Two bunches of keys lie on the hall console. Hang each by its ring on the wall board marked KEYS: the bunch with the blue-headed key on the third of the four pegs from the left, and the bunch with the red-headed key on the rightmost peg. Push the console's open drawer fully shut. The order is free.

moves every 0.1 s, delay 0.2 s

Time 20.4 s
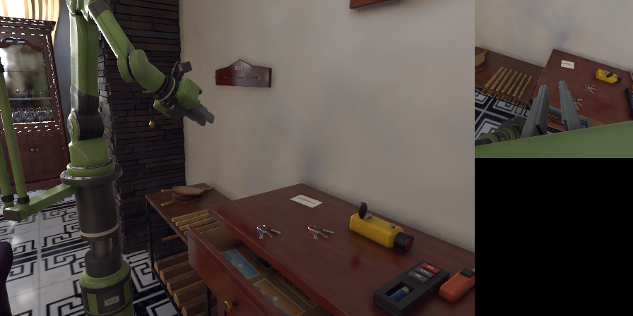C516 R484531442560557556579466449019

R506557465502517506500
R498559467504519508500
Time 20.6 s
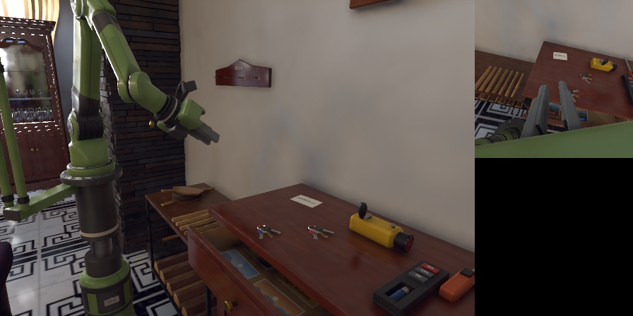C516 R487542435565558549574468441019

R491559471506520509500
R485560473508520510500
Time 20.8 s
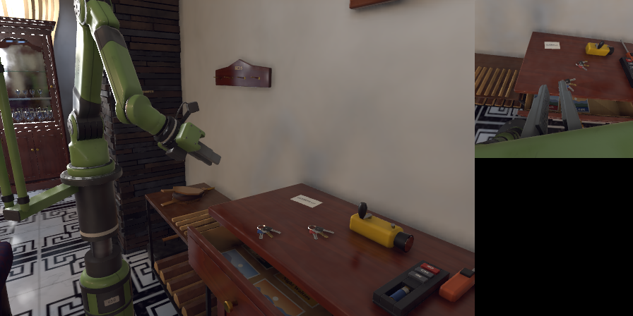C516 R488555428568560542567473431019

R482560475508520510500
R482561476507519510500
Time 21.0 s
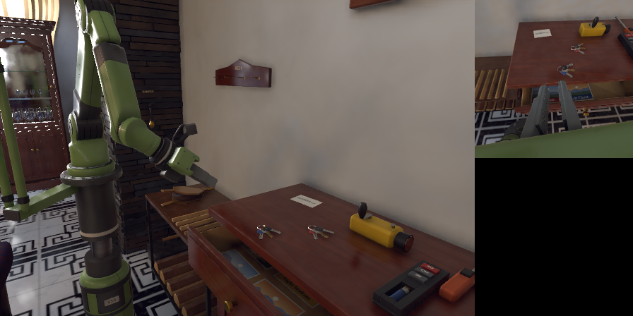C516 R486567422569563536558481421019

R483561477507518510500
R487561477505515509500
